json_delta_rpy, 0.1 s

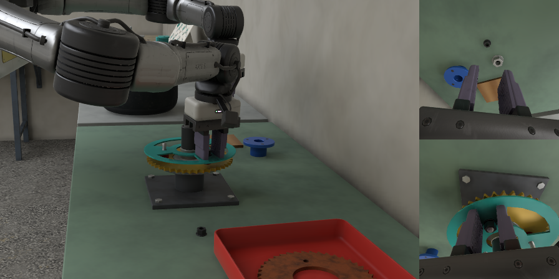R 494 -193 107, -3 7 -100, -91 -40 0, 23. L 534 45 162, 0 0 -100, -93 38 0, 30. Base. Camera 419 -1238 418, 7 96 -27, 100 -6 3

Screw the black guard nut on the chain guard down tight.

{"right": {"rotation": {"roll": 0.0, "pitch": 0.1, "yaw": 1.8}, "grip": 0.07}}
